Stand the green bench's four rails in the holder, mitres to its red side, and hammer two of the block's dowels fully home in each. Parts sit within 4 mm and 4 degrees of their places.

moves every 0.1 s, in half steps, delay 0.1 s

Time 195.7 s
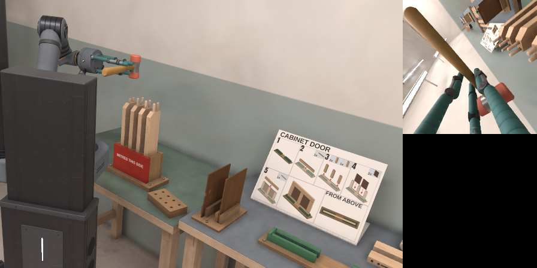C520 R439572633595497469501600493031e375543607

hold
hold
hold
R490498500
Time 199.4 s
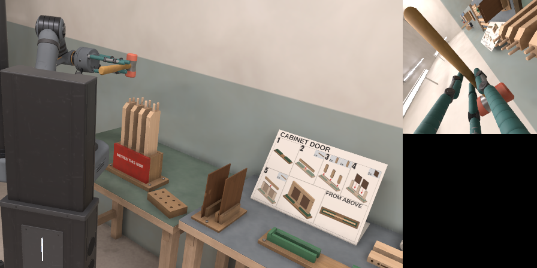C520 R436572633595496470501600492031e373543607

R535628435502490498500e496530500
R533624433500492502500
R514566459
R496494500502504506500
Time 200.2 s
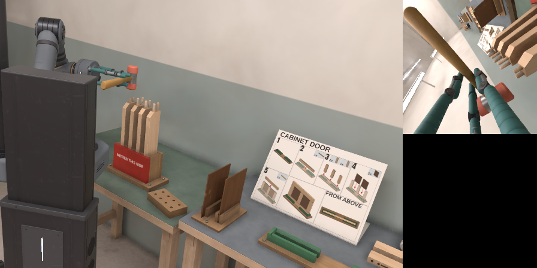C520 R438581629596498471500600493031e373544606

R493466514
hold
hold
R500498500500502498500
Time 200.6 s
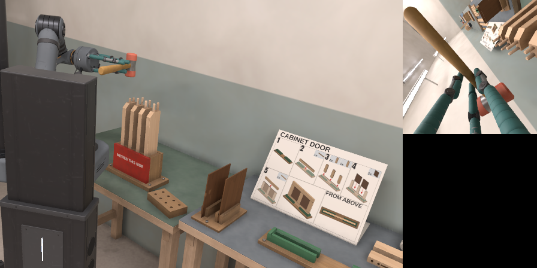C520 R435572633596497471501600493031e373542606

hold
hold
hold
R519560469500494500500
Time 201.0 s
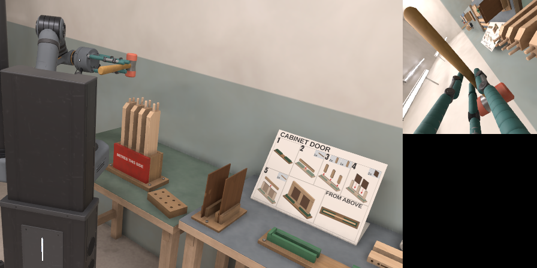C520 R435572633595496470502600493031e373543607

R536624439500490500500e498522500
R533624433500492502500e498534508
R516570457e500520500
R500502496
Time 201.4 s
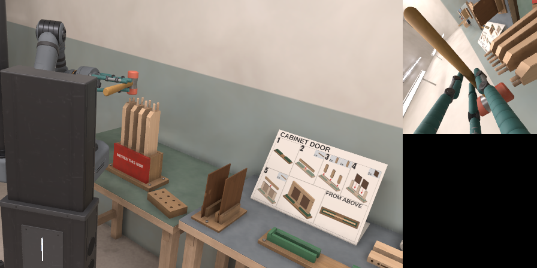C520 R441591624597494476504600492031e373548608

R483440531494506506500
R476402551498508500500
R476402549502508498500
R483426535
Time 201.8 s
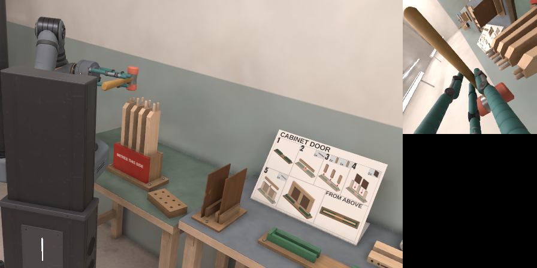C520 R438582628596498472499600493031e373544606

R493462516
R498488504500500496500
hold
hold
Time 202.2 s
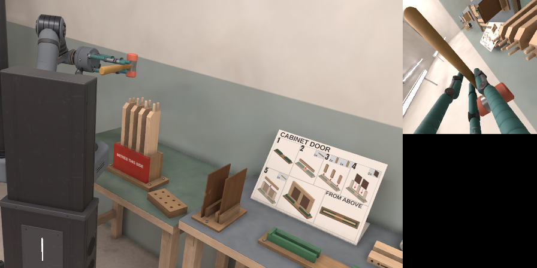C520 R436572633595497470501600493031e374542606

hold
hold
R516494489
R531490477500496498500
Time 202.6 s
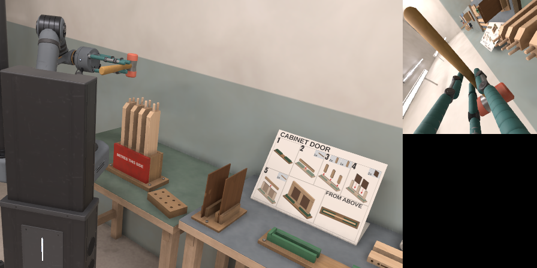C520 R436572633595497470501600493031e374542607

R547488464
R552486460502496500500
R549488464502496502500
R537490472
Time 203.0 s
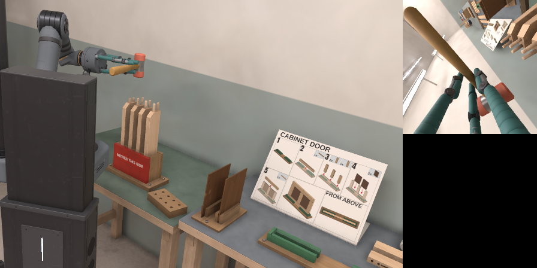C520 R447570625596496474502600493031e378538599

R519492485
R506512490500500498500
R501596468e493528536
R502670442e491562572
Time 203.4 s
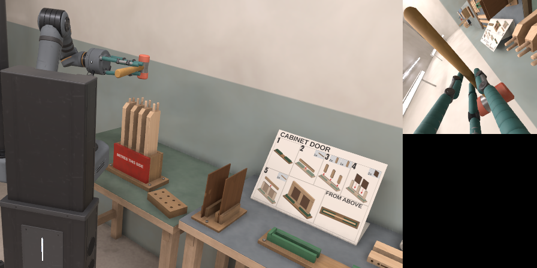C520 R451573622597496475502600494031e380536596

R499568472e495524524
R495392536e504454442
R499412526
R505576466
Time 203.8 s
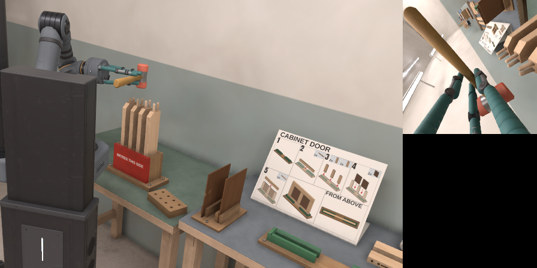C520 R450576621597499474499600493031e379538599

R502606462
R497458516
R496350550
R499386530
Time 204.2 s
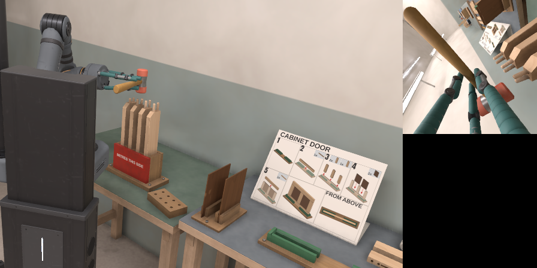C520 R450579620597497474501600492031e380540602

R500460510
hold
hold
hold
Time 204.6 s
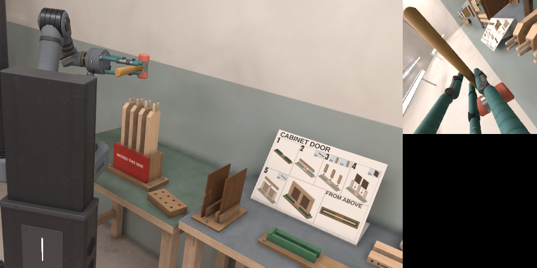C520 R450569623597496475502600493031e380535596

hold
hold
R494498488
R491514474502500502500
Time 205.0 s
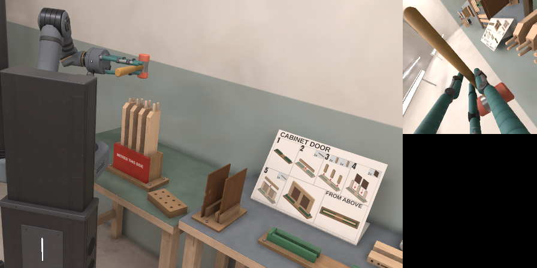C520 R450569622597496475502600493031e380535596

R496592462e489526528
R504672458500500500500e489568586
R501584482
R495408520
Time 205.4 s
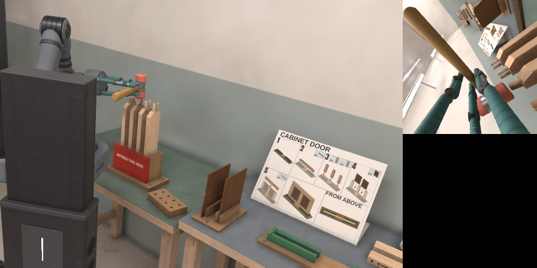C520 R450591615597493475506600495031e379542604

R497388518
R503536484
R505630474
R500516502
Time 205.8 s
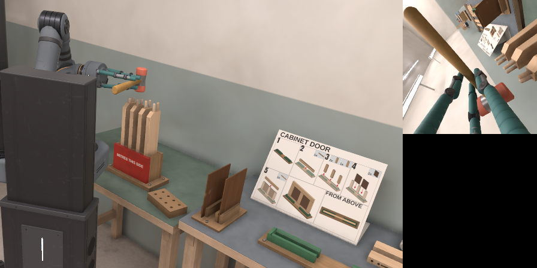C520 R450588615597497475502600494031e379538599

R495368528e505442416
R500434504
R505596472
R503608482
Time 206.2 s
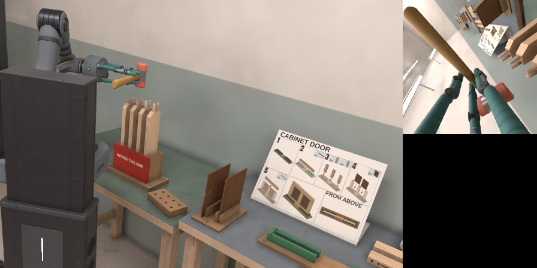C520 R450582616597499475500600495031e379536596

R497458514
R495350528
R497380514
R498456506
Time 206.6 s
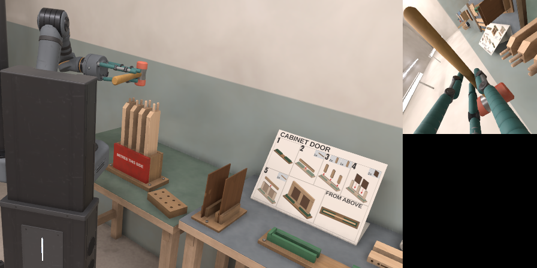C520 R449573618597500475498600493031e380535596

R498492508
hold
hold
hold
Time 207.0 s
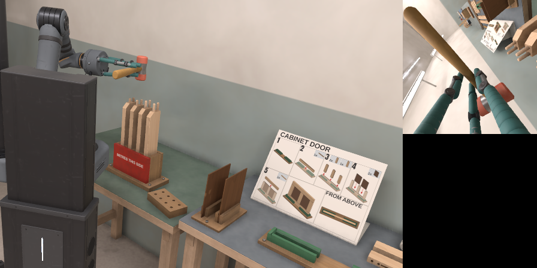C520 R449571619597497475501600493031e380534594

hold
hold
R496498510
R493498520
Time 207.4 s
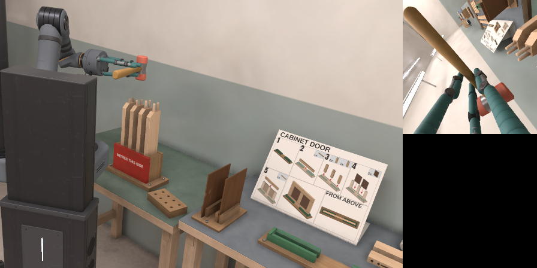C520 R449571619597497475501600493031e380534594

R489498526
R493514518
R507588478e494530538
R519666433e495562566
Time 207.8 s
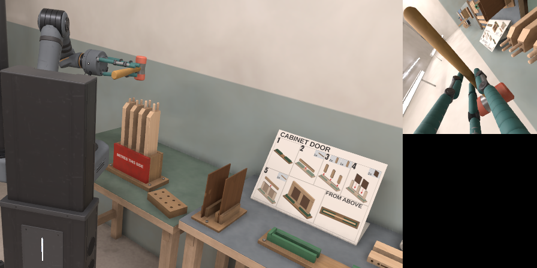C520 R448575624597497475501600494031e379536598

R510592456
R489428526
R484376549
R502504492
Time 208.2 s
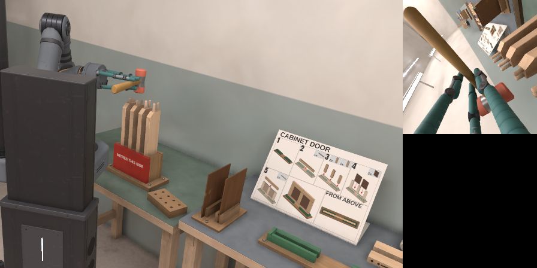C520 R448580622597499475499600493031e379540603

R518634441
R507562472
R488402539e500460446
R488392539
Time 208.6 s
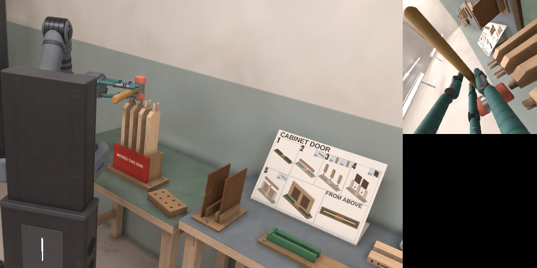C520 R449588619597496475502600492032e379543608

R505536476
R516636443
R504532488
R484376551
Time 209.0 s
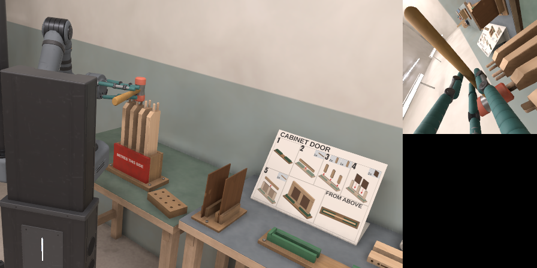C520 R450593615597494475505600495032e379544608

R484356553
R493426522
hold
R500498504
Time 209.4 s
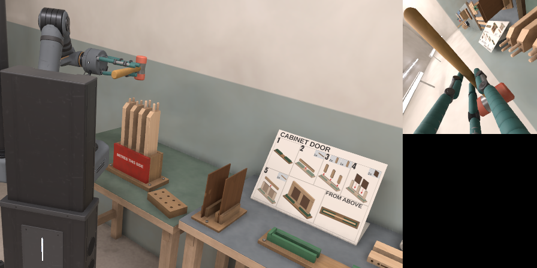C520 R447572624597498475500600494031e380535598

hold
hold
hold
R498498500
hold
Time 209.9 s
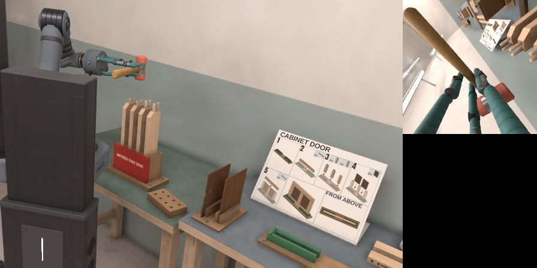C520 R447572624597497475501600493031e380536598

R506496494
R515494485
R527490475
R537486466
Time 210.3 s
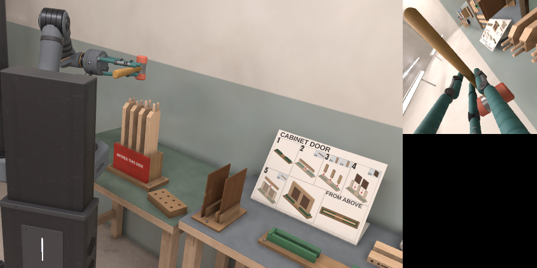C520 R449571623597497475501600493031e380535597

R537486464
R527488471
R515492483
hold
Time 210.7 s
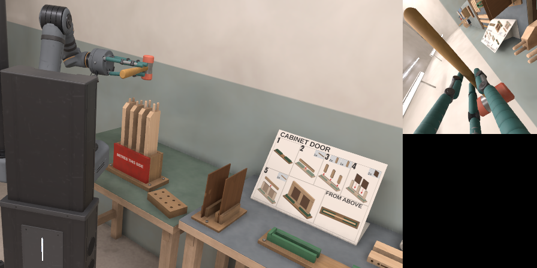C520 R456569616597497475501600493031e384532590

R505548484e497512520
R514626461
R516656451
R503542486e498514510
